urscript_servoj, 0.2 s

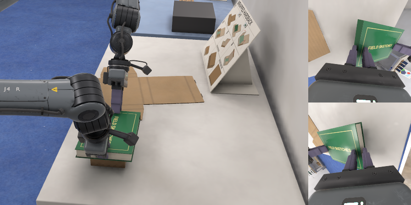R joints 33 58 -47 97 -72 2 -69, 416 -256 948, -3 52 -85, 5 -85 -52, 21. L joints 85 20 -123 103 -25 -7 -11, 403 -47 945, 3 -52 -85, 6 -85 52, 21. Torso joints 547. Base. Camera 638 -1034 1577, -10 85 -51, 99 14 4
servoj([0.5795, 1.0085, -0.8250, 1.7008, -1.2543, 0.0324, -1.2010]) # right
rq_move(198) # right
servoj([1.4876, 0.3519, -2.1462, 1.7964, -0.4398, -0.1225, -0.1886]) # left
rq_move(199) # left
set_torso([0.547])
set_base([0.000, 0.000, 0.0000])

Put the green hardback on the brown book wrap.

servoj([0.5760, 0.9976, -0.8202, 1.7037, -1.2455, 0.0609, -1.2026]) # right
rq_move(210) # right
servoj([1.4816, 0.3503, -2.1323, 1.7948, -0.4091, -0.1165, -0.1932]) # left
rq_move(210) # left
set_base([0.000, 0.000, 0.0001])
